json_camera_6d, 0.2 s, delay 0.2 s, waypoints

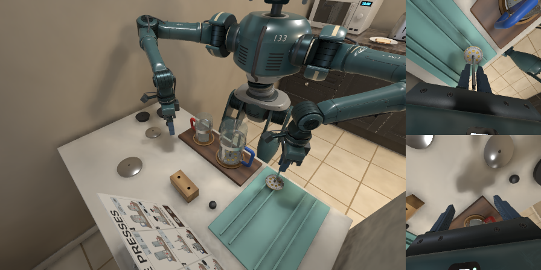R -139 -44 797, 1 73 68, -23 -66 71, 90. L 268 102 618, 0 72 69, 23 -67 70, 16. Base. Camera 1424, 0 -73 -68
{"right": {"position": [-0.139, -0.044, 0.797], "rotation": [-0.973, 0.164, -0.165, -0.233, -0.664, 0.711], "gripper": 0.090}, "left": {"position": [0.268, 0.102, 0.618], "rotation": [-0.972, -0.159, 0.172, 0.234, -0.670, 0.704], "gripper": 0.016}, "base": [0.000, 0.000, 0.000]}

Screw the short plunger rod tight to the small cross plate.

{"right": {"position": [-0.139, -0.044, 0.798], "rotation": [-0.972, 0.163, -0.169, -0.235, -0.667, 0.707], "gripper": 0.090}, "left": {"position": [0.268, 0.112, 0.627], "rotation": [-0.731, 0.473, -0.492, -0.683, -0.498, 0.534], "gripper": 0.016}, "base": [0.000, 0.000, 0.000]}
